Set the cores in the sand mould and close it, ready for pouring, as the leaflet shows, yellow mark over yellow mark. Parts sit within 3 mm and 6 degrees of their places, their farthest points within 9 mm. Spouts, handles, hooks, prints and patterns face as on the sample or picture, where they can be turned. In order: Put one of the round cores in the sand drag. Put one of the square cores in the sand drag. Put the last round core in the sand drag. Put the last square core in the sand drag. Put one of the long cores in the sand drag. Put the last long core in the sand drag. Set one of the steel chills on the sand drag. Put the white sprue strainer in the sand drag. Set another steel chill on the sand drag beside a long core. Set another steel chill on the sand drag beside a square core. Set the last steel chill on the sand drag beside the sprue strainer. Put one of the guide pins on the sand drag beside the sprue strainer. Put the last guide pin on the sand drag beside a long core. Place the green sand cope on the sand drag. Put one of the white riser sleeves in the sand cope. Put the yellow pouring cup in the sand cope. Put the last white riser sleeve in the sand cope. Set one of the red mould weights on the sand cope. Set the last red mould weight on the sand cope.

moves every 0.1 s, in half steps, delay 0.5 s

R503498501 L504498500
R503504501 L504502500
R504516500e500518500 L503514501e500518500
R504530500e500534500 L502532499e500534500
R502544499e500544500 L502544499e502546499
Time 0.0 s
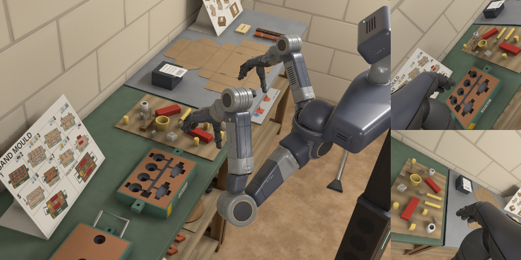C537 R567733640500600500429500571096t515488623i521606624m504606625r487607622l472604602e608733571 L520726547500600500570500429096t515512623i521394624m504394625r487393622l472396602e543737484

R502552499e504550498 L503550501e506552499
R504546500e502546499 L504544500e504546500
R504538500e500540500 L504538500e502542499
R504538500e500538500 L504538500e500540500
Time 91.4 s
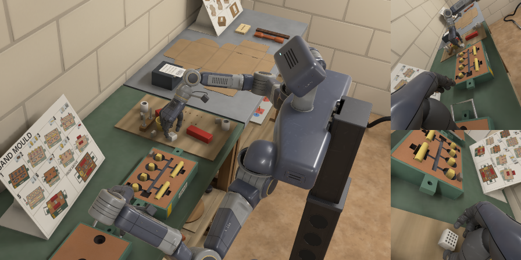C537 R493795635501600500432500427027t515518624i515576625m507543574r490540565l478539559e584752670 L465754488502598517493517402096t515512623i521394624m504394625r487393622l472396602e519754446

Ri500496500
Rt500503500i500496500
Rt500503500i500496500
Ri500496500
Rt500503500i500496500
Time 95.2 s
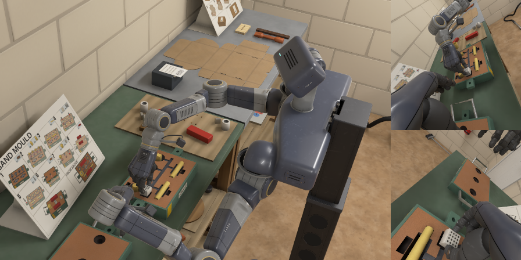C537 R474784546501600500460500408014t516526624i515565625m507545562r490543556l478541551e532740629 L465754488502598517493517402096t515512623i521394624m504394625r487393622l472396602e519754446

R504502498506498499500
R504504498
R503506501503500501500
R503508501
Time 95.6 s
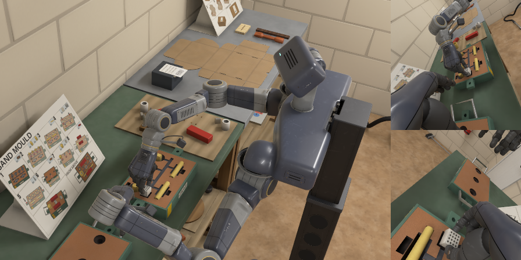C537 R474784546500600501460501408014t515526624i515565625m507545562r490543556l478541551e532740629 L465754488502598517493517402096t515512623i521394624m504394625r487393622l472396602e519754446

R503508501
R503508501
R501512502
R501512502
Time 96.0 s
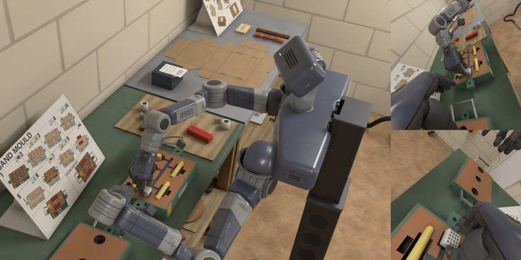C537 R474785545500600504461504408014t515526624i515565625m507545562r490543556l478541551e532739628 L465754488502598517493517402096t515512623i521394624m504394625r487393622l472396602e519754446

R503508501
R503504501
hold
hold
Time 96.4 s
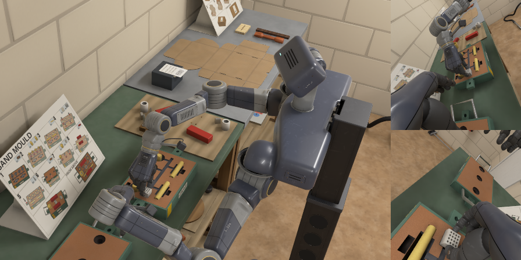C537 R474787545500600504461504408014t515526624i515565625m507545562r490543556l478541551e532740627 L465754488502598517493517402096t515512623i521394624m504394625r487393622l472396602e519754446

hold
R503498501
hold
hold
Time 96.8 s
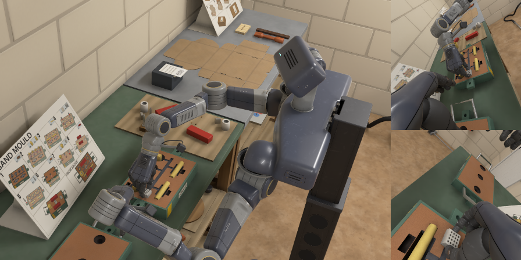C537 R474788545500600504461504408014t515526624i515565625m507545562r490543556l478541551e532741627 L465754488502598517493517402096t515512623i521394624m504394625r487393622l472396602e519754446

R503500501
R503498501
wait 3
Rt500509498i501492498
Rt500503499i500498499
Rt500499500i500501500
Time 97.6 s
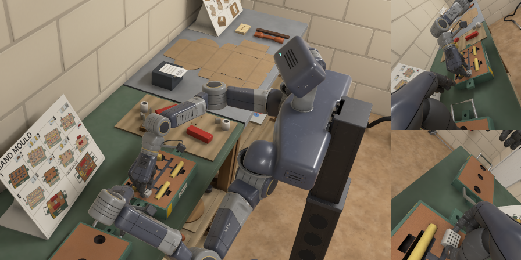C537 R474788545500600504461504408016t515525624i515566625m507545562r490543556l478541551e532741627 L465754488502598517493517402096t515512623i521394624m504394625r487393622l472396602e519754446

Rt500498500i500502500
Rt500497500i500503500
Rt500496500i500505500m500500501
Rm500499505r500500503l500499504
Ri500503500m500499506r500498506l500499503
R504496503t500503500i500499500m499499510r500497509l501498507
R504482504t501507499i501494499m499499506r500498506l501499504
R508468512500502500500t500501500i500501500m500500505r500499504l501499504
R522466536500508500500i500501501
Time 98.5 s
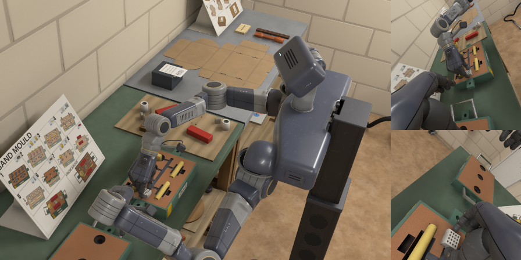C537 R474788545500600504461504408022t515521624i515571625m507545564r490543557l478541552e532741627 L465754488502598517493517402096t515512623i521394624m504394625r487393622l472396602e519754446

R536472563498514501500l500500501e531492567
R546478582497518499500e547494584
R552484590499520498500e556496586
R552488590500520500500e563500580
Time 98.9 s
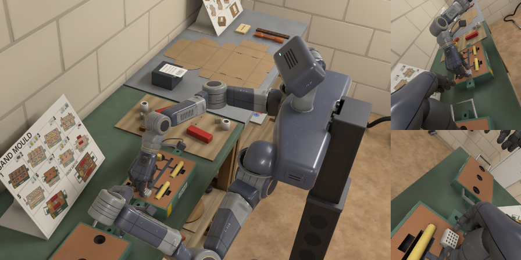C537 R475785546500600504461504408016t515525624i515569625m506543573r490540565l479539558e532739629 L465754488502598517493517402096t515512623i521394624m504394625r487393622l472396602e519754446

R552492590500520500500e569500575
R552494590499520498500e575502570
R555496591499520498500e580506561
R553496592500522500500e586504555
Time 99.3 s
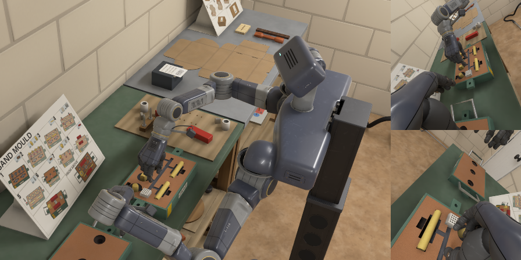C537 R484780563500600503449503414020t515522624i515571626m507544574r490540566l479539559e542738646 L465754488502598517493517402096t515512623i521394624m504394625r487393622l472396602e519754446

R553496592500522500500e591508548
R552500590499520498500e594510540
R552500590499520498500e600506535
R553500592500520500500
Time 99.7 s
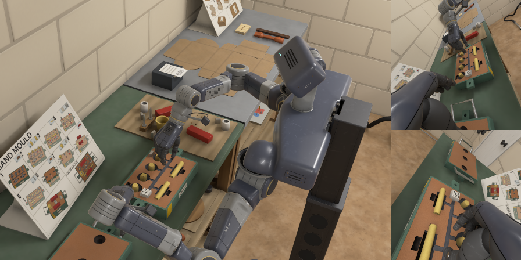C537 R495779583501600502436502423020t515522624i515571626m507544574r490540566l479539559e559739662 L465754488502598517493518402096t515512623i521394624m504394625r487393622l472396602e519754446

R553502592500520500500
R552502590500520500500e601512505
R552504590500520500500e599510497
R551506593500520500500e598508491
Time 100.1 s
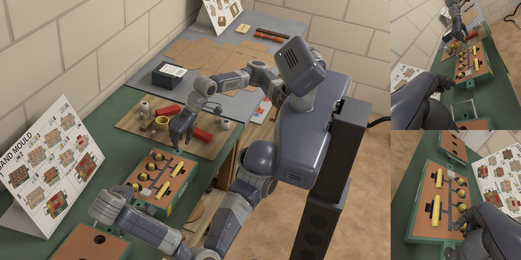C537 R506778603501600501424502435020t515522624i515571626m507544574r490540566l479539559e581740672 L465754488502598517493517402096t515512623i521394624m504394625r487393622l472396602e519754446

R550506591499520498500
R552506590499522498500
R552506590500522500500e580512473
R552510590500520500500e572508470
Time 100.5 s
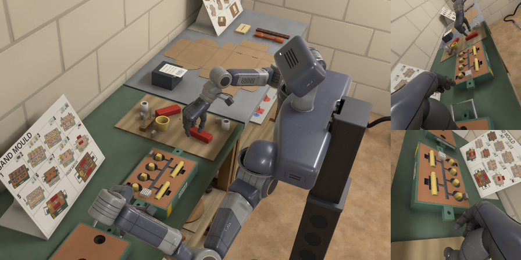C537 R517779624500600501415501448020t515522624i515571626m507544574r490540566l479539559e606744674 L465754488502598517493517402096t515512623i521394624m504394625r487393622l472396602e519754446

R552512590500520500500e563510469
R548516588500520500500e552512470
R544518579500518500500e540512473
R531522554502512499500e526512480
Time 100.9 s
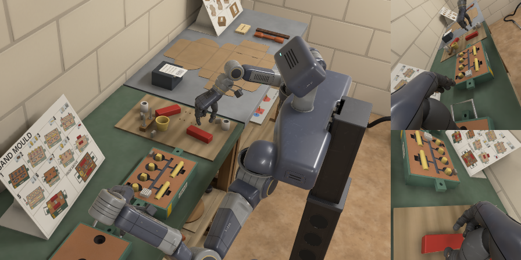C537 R528780644501600500407500462020t515522624i515571626m507544574r490540566l479539559e626747669 L465754488502598517493517402096t515512623i521394624m504394625r487393622l472396602e519754446

R519522529502506499500e513510489
R508512512
hold
hold
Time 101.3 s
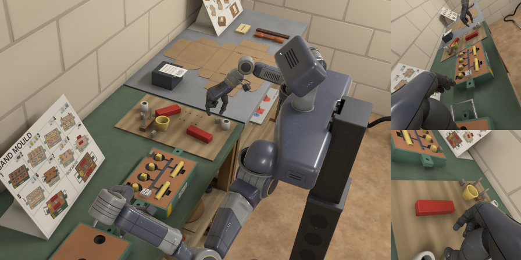C537 R539784663500600499403500477020t515522624i515571626m507544574r490540566l479539559e638750662 L465754488502598517493517402096t515512623i521394624m504394625r487393622l472396602e519754446

R501502497
R501520497501500502500
R502536495
R503538496
